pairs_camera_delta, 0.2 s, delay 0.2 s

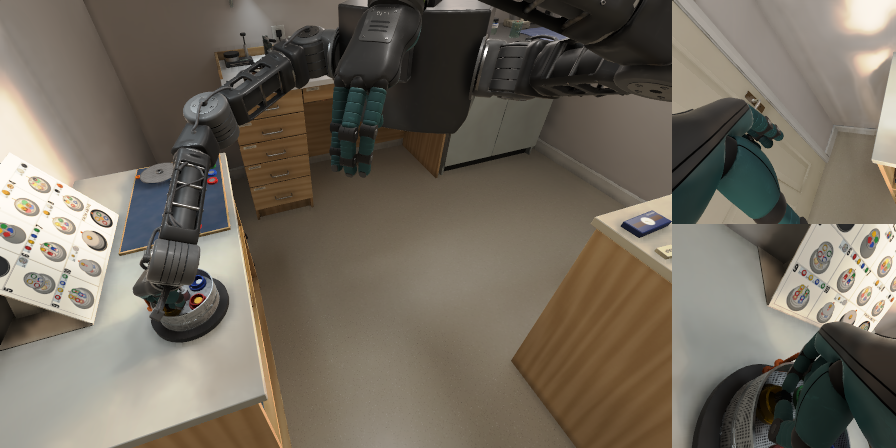R -364 178 741, 8 61 79, -96 -16 22, 3, tips 17 33 106, 18 58 108, 7 44 68, -10 41 60. L 31 -105 414, 4 74 67, 42 -62 66, 96, tips 15 12 123, 21 -106 124, 4 -106 125, -13 -107 122. Base. Camera 1537, -4 -74 -67

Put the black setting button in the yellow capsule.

R: position x=+0 y=+3 z=+3 grip=-2 thumb thumb_x=+0 thumb_y=+2 thumb_z=-1 index index_x=+0 index_y=-3 index_z=-1 middle middle_x=+0 middle_y=+0 middle_z=+1 ring ring_x=+0 ring_y=+0 ring_z=+0 | L: position x=+0 y=+0 z=+0 | base forward=+0 left=+0 turn_left=+0.0
